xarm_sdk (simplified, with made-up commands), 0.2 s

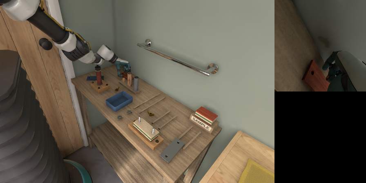R 315 -675 7, -44 -16 -88, 32 -95 1, 34, tips 15 13 109, 15 81 110, 6 44 74, -10 40 66, -21 39 59. Base. Camera -576 -290 572, 71 -39 -59, -45 -89 4
arm.set_servo_cartesian([315.0, -674.7, 6.7, 179.4, 27.9, 18.3])
arm.set_gripper_position(301)
arm.move_thumb(15.1, 13.2, 109.4)
arm.move_index(15.1, 80.7, 110.5)
arm.move_middle(6.2, 43.8, 73.9)
arm.move_ring(-9.8, 40.4, 65.9)
arm.move_little(-21.5, 39.3, 59.4)
base.move(0.0, 0.0, 0.0)

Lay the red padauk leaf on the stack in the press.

arm.set_servo_cartesian([315.8, -675.2, 3.2, 179.3, 27.8, 18.3])
arm.set_gripper_position(304)
arm.move_thumb(15.1, 13.1, 109.3)
arm.move_index(15.1, 80.7, 110.4)
arm.move_middle(6.2, 43.8, 74.0)
arm.move_ring(-9.8, 40.4, 66.1)
arm.move_little(-21.2, 39.3, 59.1)
base.move(0.1, 0.1, 0.0)
